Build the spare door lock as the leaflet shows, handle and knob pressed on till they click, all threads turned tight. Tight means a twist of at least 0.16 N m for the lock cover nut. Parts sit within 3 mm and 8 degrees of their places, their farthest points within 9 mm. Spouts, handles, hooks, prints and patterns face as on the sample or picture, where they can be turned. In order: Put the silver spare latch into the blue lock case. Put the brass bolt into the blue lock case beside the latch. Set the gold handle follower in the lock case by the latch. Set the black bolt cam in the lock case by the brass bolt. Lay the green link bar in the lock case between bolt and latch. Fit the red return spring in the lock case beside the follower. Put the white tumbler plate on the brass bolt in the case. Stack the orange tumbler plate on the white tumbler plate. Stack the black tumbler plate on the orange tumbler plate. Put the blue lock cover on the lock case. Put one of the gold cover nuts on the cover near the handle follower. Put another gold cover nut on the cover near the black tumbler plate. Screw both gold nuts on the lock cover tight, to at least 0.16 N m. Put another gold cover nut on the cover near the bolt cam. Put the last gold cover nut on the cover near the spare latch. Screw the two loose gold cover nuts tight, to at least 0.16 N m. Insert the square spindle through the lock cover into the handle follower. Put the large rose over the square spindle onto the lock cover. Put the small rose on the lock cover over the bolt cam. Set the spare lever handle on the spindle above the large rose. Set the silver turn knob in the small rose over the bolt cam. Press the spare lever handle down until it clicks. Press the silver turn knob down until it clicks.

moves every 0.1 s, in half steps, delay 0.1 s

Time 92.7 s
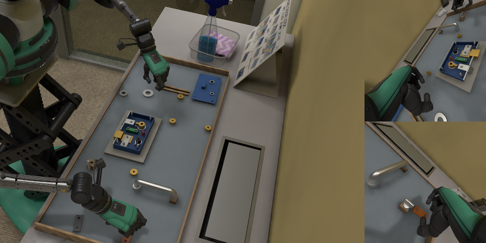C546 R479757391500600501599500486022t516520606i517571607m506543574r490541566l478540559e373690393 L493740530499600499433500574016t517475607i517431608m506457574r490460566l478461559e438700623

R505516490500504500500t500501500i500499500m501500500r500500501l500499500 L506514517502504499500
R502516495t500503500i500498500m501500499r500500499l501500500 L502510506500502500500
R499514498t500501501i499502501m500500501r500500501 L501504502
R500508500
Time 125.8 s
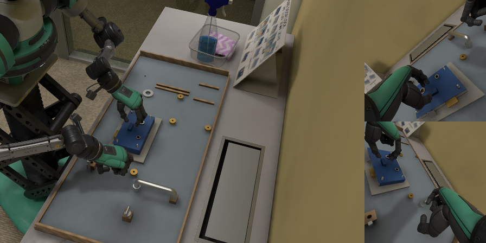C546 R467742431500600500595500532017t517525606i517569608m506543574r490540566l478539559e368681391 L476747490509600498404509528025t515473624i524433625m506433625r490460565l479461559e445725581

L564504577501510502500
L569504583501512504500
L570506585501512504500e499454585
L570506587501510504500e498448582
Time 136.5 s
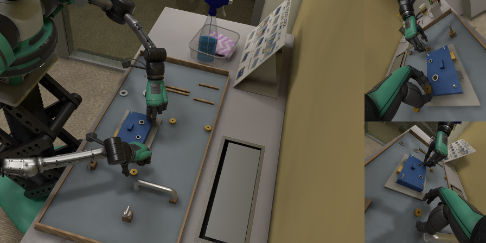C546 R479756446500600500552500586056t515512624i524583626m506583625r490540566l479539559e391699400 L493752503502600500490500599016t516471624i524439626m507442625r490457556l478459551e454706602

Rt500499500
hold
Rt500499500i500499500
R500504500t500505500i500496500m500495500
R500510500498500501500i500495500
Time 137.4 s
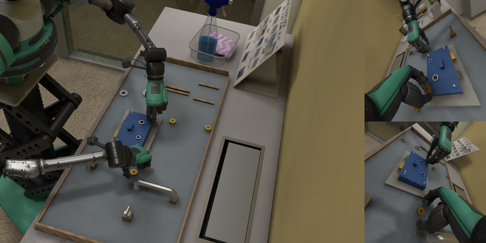C546 R480760446500600500552501586045t515517624i524577626m506576625r490540566l479539559e392700401 L493752503502600500490500599016t516471624i524439626m507442625r490457556l478459551e454706602

R500510500t500504500i500494500m500495500
Ri500494500m500495500
Rt500504500i500494500m500495500
Rt500504500i500494500m500495500
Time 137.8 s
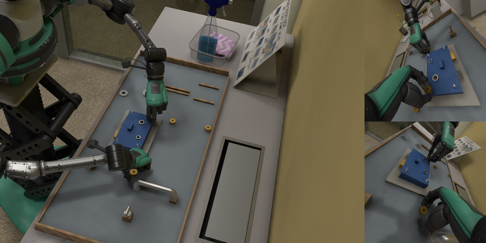C546 R480763446499600500552501586032t515522624i524569626m506569625r490540566l479539559e392701401 L493752503502600500490500599016t516471624i524439626m507442625r490457556l478459551e454706602

Rt500504500i500494500m500495500
Rt500504500i500493500m500495500
Rt500504500i500493499m500495500
Rt499504500i500493499m500495500
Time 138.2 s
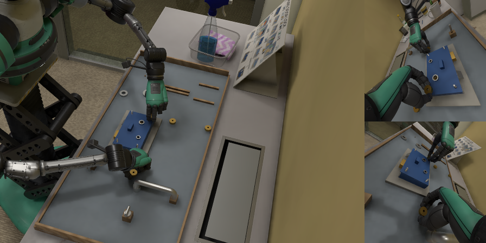C546 R480763446500600500552501586021t516526624i524561626m506562625r490540566l479539559e392701401 L493752503502600500490500599016t516471624i524439626m507442625r490457556l478459551e454706602

Rt500501500i499498500m500499500
Rt501508498i499496499m500498498r500500499l500500499
Rt502515496i498494497m500495497r500500497l500500498
Rt502519494i498491496m500492496l500500497
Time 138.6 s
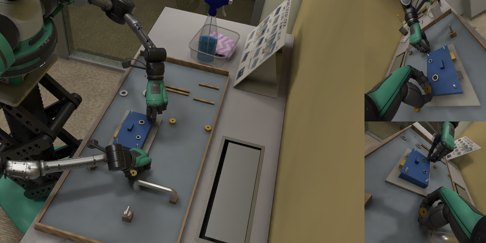C546 R480763446500600500552501586018t515526625i524558626m506560626r490540566l479539559e392701401 L493752503502600500490500599016t516471624i524439626m507442625r490457556l478459551e454706602

Rt502517495r500500497
R501492502t502517495i498490497m500491497r500500497l501501497
R499480503500498500500r500500497
R489464517500490500500r500500497l501501498
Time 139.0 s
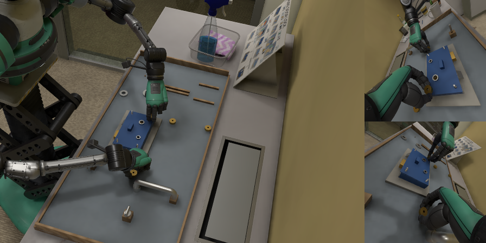C546 R480763446499600500552501586016t515528624i524558626m506560625r490540562l479539556e392701401 L493752503502600500490500599016t516471624i524439626m507442625r490457556l478459551e454706602

R473452544500476500500r500500497l500500498
R460448570500462500500
R450450584500454500500r500501497l500500498
R448456585498454501500
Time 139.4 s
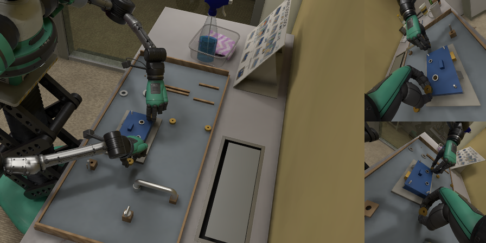C546 R476755452500600499541500591016t516528624i524558626m507560626r491540559l479540553e392699400 L493752503502600500490500599016t516471624i524439626m507442625r490457556l478459551e454706602

R454464577499458503500
R463476562501466502500r499501499l500501499
R473490544501474502500
R482502528500484500500
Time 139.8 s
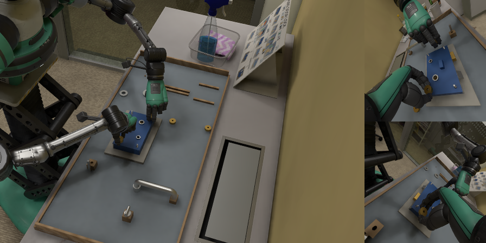C546 R465747469500600499508501600016t516528624i524558626m507560626r490541557l479540552e397700402 L493752503502600500490500599016t516471624i524439626m507442625r490457556l478459551e454706602

R493512511r500502499l500501500
R499516503
hold
hold
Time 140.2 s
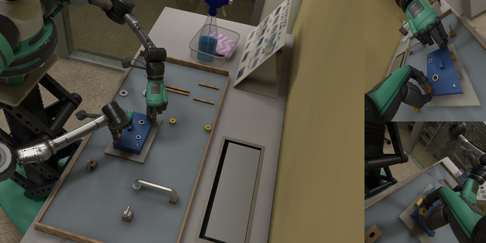C546 R463748473500600498501502600016t516528624i524558626m507560626r490543556l478542551e398701404 L493752503502600500490500599016t516471624i524439626m507442625r490457556l478459551e454706602

R500500500
Li499507497m499509495
R500500500501500502500
R499502498
R499504498
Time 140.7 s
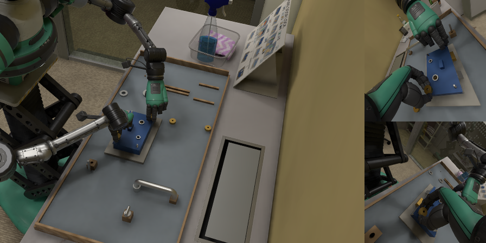C546 R463749473499600499501501600016t516528624i524558626m507560626r490543556l478542551e398702404 L493752503502600500490500599016t516471624i524439625m507442625r490457556l478459551e454706602

R500506500
R501504502
R501504502
R501506502
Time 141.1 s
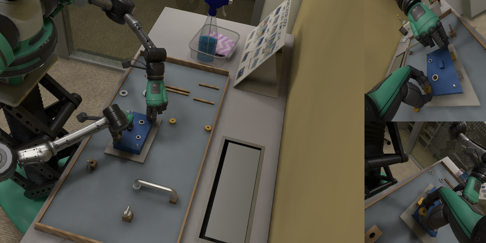C546 R463750473499600499501501600016t516528624i524558626m507560626r490543556l478542551e398702404 L493753503502600500490500599016t516471624i524439625m507442625r490457556l478459551e454706602

R500508500
R500510500
R500510500e499498498
R498508501e499496496
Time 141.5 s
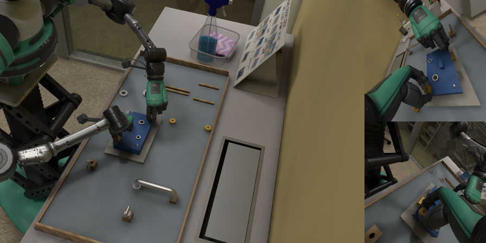C546 R463752473499600499501501600016t516528624i524558626m507560626r490543556l478542551e398703404 L493752503502600500490500599016t516471624i524439625m507442625r490457556l478459551e454706602

hold
hold
R500500500502520499500
R500500500502544499500
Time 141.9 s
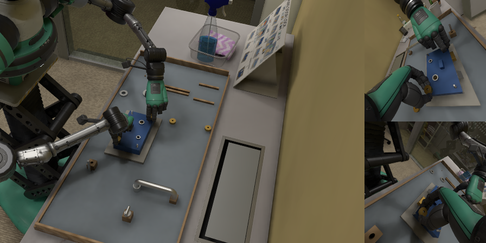C546 R463753473499600499503501600016t516528624i524558626m507560625r490543556l478542551e398702404 L493752503502600500490500599016t516471624i524439625m507442625r490457556l478459551e454706602

R502500499500564500500
R502500499500576500500
R502500499500582500500
R502500499500580500500
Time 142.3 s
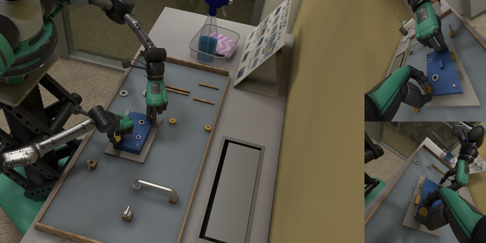C546 R463753473499600500548501587016t516528624i524558626m507560625r490543556l478542551e390701400 L493752503502600500490500599016t516471624i524439625m507442625r490457556l478459551e454706602

R502500499500570500500
R502500499499556498500
R500500500499532498500
hold
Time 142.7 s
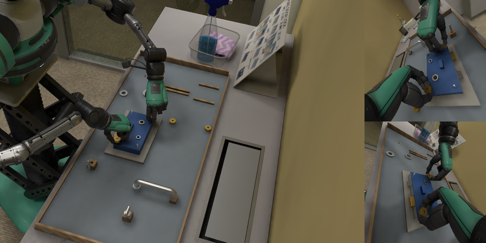C546 R464753473500600500582500557016t515528624i524558626m507560625r490543556l478542551e385703400 L493752503502600500490500599016t516471624i524439625m507442625r490457556l478459551e454706602

Rt501518495i499491497m499491496
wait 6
R500502500t501509498i499496499m500496498 Lt500492498i499503499m499504498
Rt500501500i500499500m500499500 Lt500501500i500501500m500501500
Rt500499500i500501500m500501500 Li500499500m500499500
R498502501501500502500t500499500i500502500m500502500 Lt500501500i500498500m500499500
Rt500498500i500502500m500502500 Lt500501500i500498500m500498500
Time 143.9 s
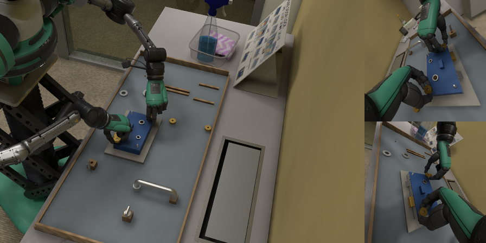C546 R464753473500600500583500556018t515526625i525558626m506560626r490543556l478542551e384703400 L493752503502600500490500599019t516473625i525438625m507441625r490457556l478459551e454706602

Rt500498500i500503500m500503500 Lt500502500i500497500m500497500
Rt500495500i500510500m500508500r500498504l501498502 Lt500505500i500495500m500491500r500502503l500500502
Rt500497500m500507500r500499503l500499503 Lt499503500r500503504l500501503
Rt500500499i499506500r500498507l501498506 Lt499501500i499497500r500502506l501502506
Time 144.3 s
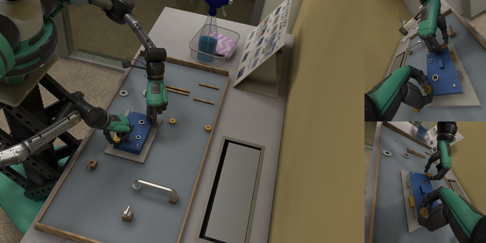C546 R464753473499600500583501556026t515523624i525563626m506565626r490543557l478541552e384703400 L493752503502600500490500599025t516475625i525434625m507436625r490458557l478459552e454706602

Rt500502500r500499505l500499504 Lt500499500r500500504
R499498498500488500500i499500499r500500504l500500503 L499498503t500499500r500500502l500500503
R498496494500466500500r500500502l500500502 L495494504499498503500i500499500r500500502l500500502
R498496494500438500500r500500502 L495496504r500500502l500500502
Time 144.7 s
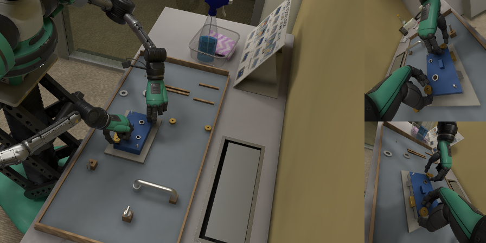C546 R463753473499600500581501558031t515523624i524569626m506570626r490541563l478540557e384703400 L493752503502600500490500599030t515476625i524431625m506431625r490459563l479461557e454706602

R499496496500416500500 L499502503r500500502
R501496497500402500500r500499501l500500501 L500506500r500500502
R503496501503398501500 L500504500
R501498502503396501500r500500501
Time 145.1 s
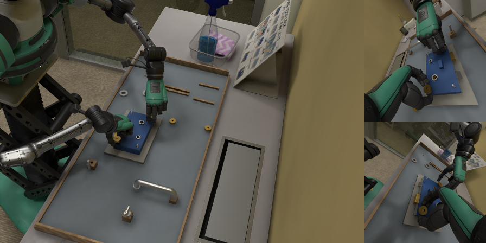C546 R463753472499600499547501588031t515524624i524569625m506570626r490541565l478539559e390700400 L492752503501600499489501599030t515476625i524431625m506431625r490460565l478461559e454706603

R501498502500396500500
R502500499500396500500
R502502499498398501500
R500504500498406501500
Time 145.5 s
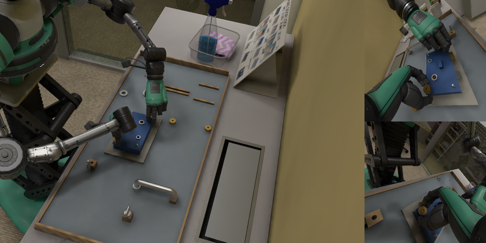C546 R463752472500600500475500597031t515524624i524569625m506570626r490540566l478540559e405702408 L492753503501600499489501599030t515476625i524431625m506431625r490460566l478461559e454706603

R501502502498422501500
R501502502498446501500
hold
R497500499500494500500
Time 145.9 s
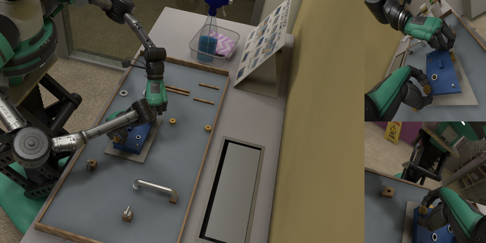C546 R464753472499600500421500562031t515524624i524569625m506570626r490540566l478540559e417701417 L492753503501600499489501599030t515476625i524431625m506431625r490460566l478461559e454706603

R497500499e503494497
hold
hold
hold
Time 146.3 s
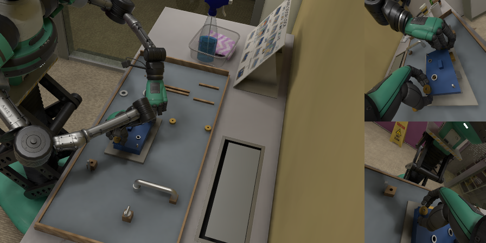C546 R463753472499600500419499559031t515524624i524569625m506570626r490540566l478540559e418700417 L492753503501600499489501599030t515476625i524431625m506431625r490460566l478461559e454706603

R513494519 L478494497
R523492534500502500500 L459492494
R511492534 L467494485
R487496522 L494498477500498500500
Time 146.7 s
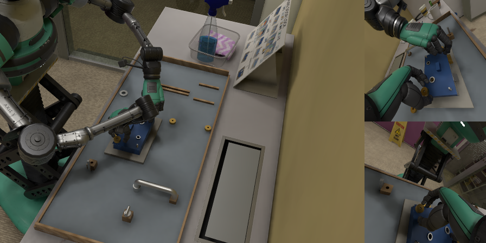C546 R466753476499600500420499560031t515524624i524569625m506570626r490540566l478540559e421701420 L488752503501600499489501599030t515476625i524431625m506431625r490460566l478461559e453706604

R472500493 L524498483
R469500467 L544498497
R467500457 L553498504
R471500455 L555498510t496497499
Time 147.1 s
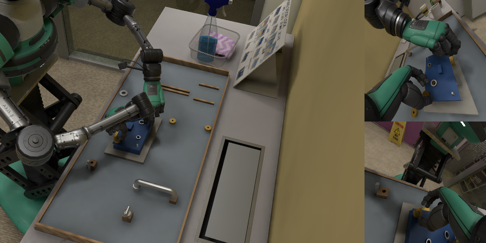C546 R462752475500600500420500560033t512522625i524569625m506570626r490540566l478540559e418701417 L491752500500600500488500599032t518478625i524431625m506431625r490460566l478461559e455707600

R497500456t505507499 L533498526t495494499
R529500464 L504500545t498497499
R541500496t500501500 L475500537t500499500e485486540
R538498529 L455500512t501500500
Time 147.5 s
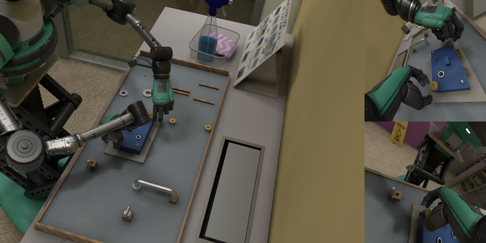C546 R460752467500600500420500560030t515524624i524569625m506570626r490540566l478540559e414700413 L498751504501600500488500599030t514476624i524431625m506431625r490460566l478461559e454705602

R537498544m499496498 L442500498
R532498546m499490497 L444502493i500508499
R506498545i498493499m500492498e515498518 L463506475i500506499
R473500536i498491499m500499500 L493508458i500501500m500504500
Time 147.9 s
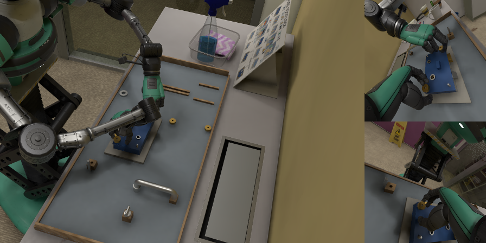C546 R468752473499600500420499560034t515524624i525576626m506570625r490540566l478540559e421701421 L488750506502600499488502599031t515475624i524430625m506428625r490460566l478461559e452704607

R459500504i500497500 L525500463
R461500474i501500500m500502501 L542500487m500500501
R465500457 L552500502m500499500
R471502455i500501500 L555498510
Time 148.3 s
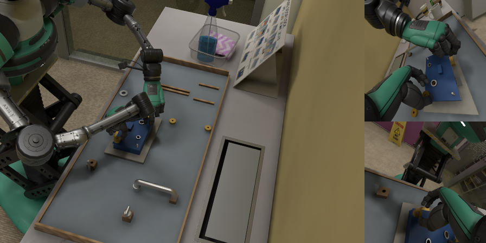C546 R462752475500600500420500560032t512522625i524568625m506569625r490540566l478540559e418701417 L491752500500600500488500599032t519478625i524431625m506431626r490460566l478461559e455706601

R499502458t506507499 L534500528t495494499
R530500466 L506500545
R541498496t500501500 L475500537t500499500
R537498527 L455498512
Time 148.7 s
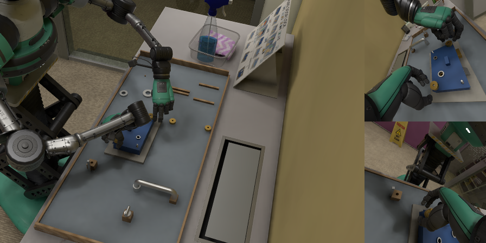C546 R462752467499600500420499560029t516525624i524569625m506569625r490540566l478540559e414700413 L498752505501600500488501599030t514475624i524431625m506430625r490460566l478461559e455705602

R537498544 L442500498
R532500546m499490497 L444504493i500507499
R506500545m499492498 L465506474i500505499
R473500536i498491499m500498500e494504496 L493508458i500501500m501504500
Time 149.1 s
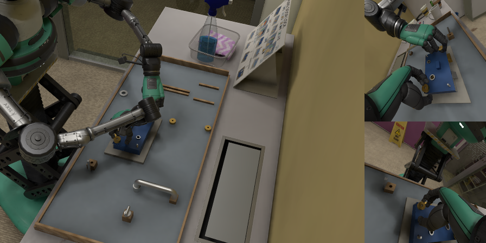C546 R468752473499600500420499560033t515525624i525576626m506570625r490540566l478540559e421700421 L488750506502600499488502599031t515475624i524430625m506428625r490460566l478461559e452705607

R459500504i499497500m500501501 L523500464i500499500
R460500472 L542498487m500501500
R465500457i500501500 L552498502
R471500455m500501500 L555498512m500499500
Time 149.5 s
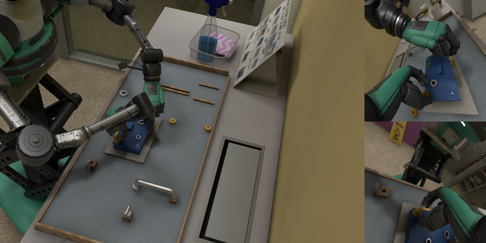C546 R462752475500600500420500560031t512522625i523568625m506568626r490540566l478540559e418701417 L491752500500600500488500599032t519478625i524431625m507431625r490460566l478461559e454707600

R499502458t506507500 L536500527t494494499
R530500466 L506500545t498497499
R541498496t501501500 L474498535t500499500
R537498527t499499500 L454500513t501501500
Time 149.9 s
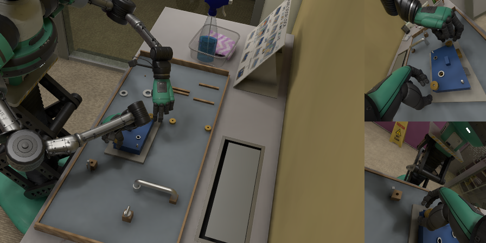C546 R462752467499600500420499560029t516525625i523569625m506569626r490540566l478540559e414700413 L498751505501600500488500599030t514475624i524431625m507430625r490460566l478461559e454705602

R537498544 L442502498
R534498545m499491498 L444508493i501503500e494498513
R506500545m500492498 L464508473m500505499
R473500536i499492499m500498500e494504496 L495506457
